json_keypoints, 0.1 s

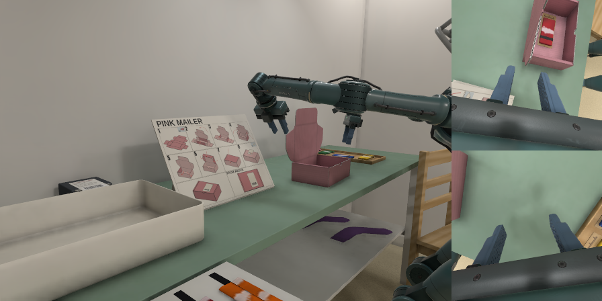R 530 -218 125, 14 12 -98, 55 -84 -2, 66. L 600 278 212, -2 -64 -77, -100 -1 3, 36. Base. Camera 0 1288 331, 64 -75 -17, -76 -65 0
{"right": {"points": [513.1, -232.1, 242.6, 507.0, -181.5, 125.7, 553.9, -253.6, 123.7]}, "left": {"points": [602.3, 354.8, 304.3, 572.0, 278.0, 212.8, 628.2, 278.4, 211.1]}, "base": [0.0, 0.0, 0.000]}

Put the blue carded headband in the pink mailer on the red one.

{"right": {"points": [526.9, -270.2, 242.7, 527.5, -220.0, 125.5, 562.5, -298.5, 123.6]}, "left": {"points": [602.5, 354.8, 304.2, 572.2, 277.9, 212.8, 628.3, 278.3, 211.1]}, "base": [0.0, -0.1, 0.000]}
